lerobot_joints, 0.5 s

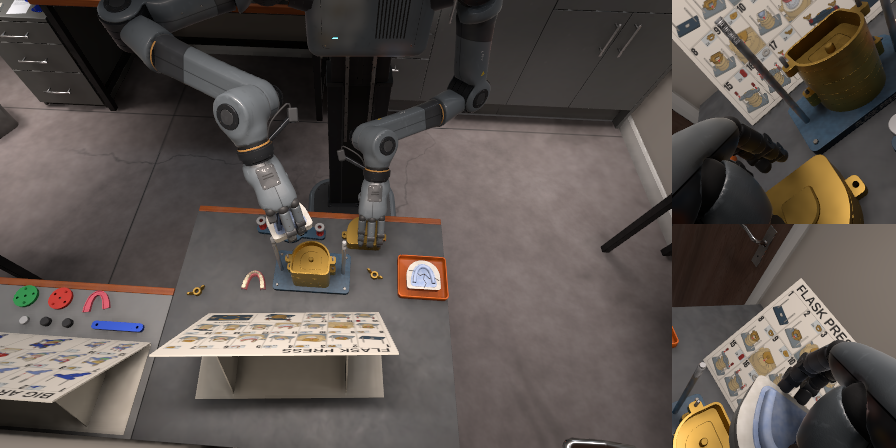R joints 41 79 -48 131 58 -57 42, 532 -174 277, -1 0 -100, 90 43 -1, 74, tips 16 2 123, 28 92 124, 6 93 124, -14 42 56. L joints 3 17 -56 110 -19 -77 57, 428 3 64, 0 1 -100, -100 6 0, 96, tips 17 11 122, 29 -103 125, 6 -105 125, -18 -105 121. Torso joints 804. Base. Camera 931 -74 926, -50 0 -86, 0 100 0
{"right_j1.pos": 41.3, "right_j2.pos": 79.1, "right_j3.pos": -48.2, "right_j4.pos": 131.0, "right_j5.pos": 57.7, "right_j6.pos": -57.0, "right_j7.pos": 42.0, "right_grip.pos": 77, "right_thumb_x.pos": 16.4, "right_thumb_y.pos": 2.4, "right_thumb_z.pos": 123.4, "right_index_x.pos": 27.7, "right_index_y.pos": 92.1, "right_index_z.pos": 124.4, "right_middle_x.pos": 5.6, "right_middle_y.pos": 92.8, "right_middle_z.pos": 124.5, "right_ring_x.pos": -13.5, "right_ring_y.pos": 42.4, "right_ring_z.pos": 56.3, "left_j1.pos": 2.6, "left_j2.pos": 17.1, "left_j3.pos": -55.9, "left_j4.pos": 110.1, "left_j5.pos": -19.2, "left_j6.pos": -76.5, "left_j7.pos": 57.2, "left_grip.pos": 100, "left_thumb_x.pos": 17.4, "left_thumb_y.pos": 11.4, "left_thumb_z.pos": 122.4, "left_index_x.pos": 28.7, "left_index_y.pos": -102.7, "left_index_z.pos": 124.6, "left_middle_x.pos": 5.6, "left_middle_y.pos": -105.3, "left_middle_z.pos": 124.8, "left_ring_x.pos": -17.8, "left_ring_y.pos": -104.8, "left_ring_z.pos": 121.5, "t1.pos": 804.3, "forward.pos": 0.0, "left.pos": 0.0, "turn_left.pos": 0.0}

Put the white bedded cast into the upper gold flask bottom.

{"right_j1.pos": 43.0, "right_j2.pos": 62.1, "right_j3.pos": -58.8, "right_j4.pos": 126.7, "right_j5.pos": 31.5, "right_j6.pos": -77.8, "right_j7.pos": 77.0, "right_grip.pos": 61, "right_thumb_x.pos": 17.6, "right_thumb_y.pos": 18.1, "right_thumb_z.pos": 123.3, "right_index_x.pos": 26.7, "right_index_y.pos": 83.3, "right_index_z.pos": 124.7, "right_middle_x.pos": 5.6, "right_middle_y.pos": 85.9, "right_middle_z.pos": 123.8, "right_ring_x.pos": -13.4, "right_ring_y.pos": 42.5, "right_ring_z.pos": 56.2, "left_j1.pos": 2.6, "left_j2.pos": 17.1, "left_j3.pos": -55.9, "left_j4.pos": 110.0, "left_j5.pos": -19.3, "left_j6.pos": -76.5, "left_j7.pos": 57.3, "left_grip.pos": 100, "left_thumb_x.pos": 17.2, "left_thumb_y.pos": 12.2, "left_thumb_z.pos": 122.3, "left_index_x.pos": 28.6, "left_index_y.pos": -104.8, "left_index_z.pos": 123.9, "left_middle_x.pos": 5.6, "left_middle_y.pos": -105.1, "left_middle_z.pos": 124.8, "left_ring_x.pos": -18.0, "left_ring_y.pos": -104.8, "left_ring_z.pos": 121.4, "t1.pos": 804.5, "forward.pos": 0.0, "left.pos": 0.0, "turn_left.pos": 0.0}
